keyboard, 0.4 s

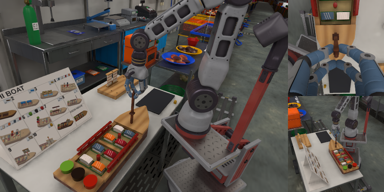R 4 452 757, -1 100 0, -88 -1 47, 4, tips 18 -9 146, 18 11 147, -18 5 145, -18 -5 145. Base. Camera 1507, 5 52 85, 100 -10 0

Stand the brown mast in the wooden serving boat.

> f21 x4
